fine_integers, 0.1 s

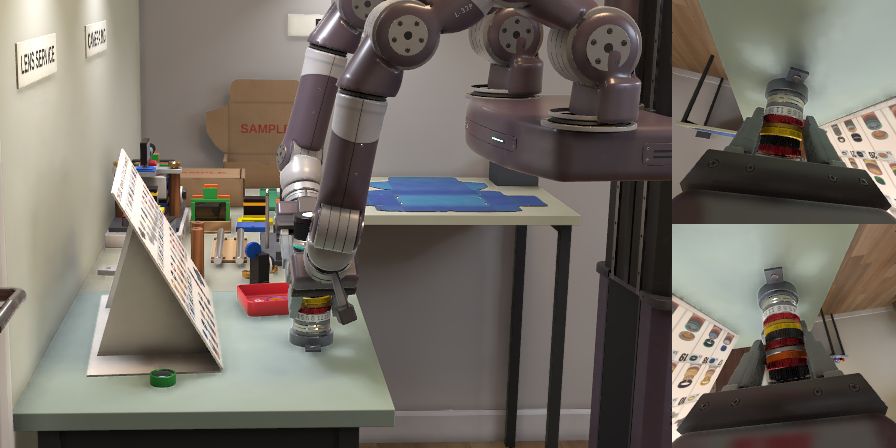R 415 -27 103, 2 71 -71, -100 3 0, 54. L 415 19 63, 2 -71 -71, 100 3 0, 55. Base. Camera 672 1644 542, -17 -96 -21, -99 17 2
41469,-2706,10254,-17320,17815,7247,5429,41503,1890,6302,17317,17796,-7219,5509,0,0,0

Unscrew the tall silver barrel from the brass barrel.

41588,-2617,10256,-18579,16773,7832,4432,41500,1891,6319,17391,17730,-7160,4511,-9,-5,-4
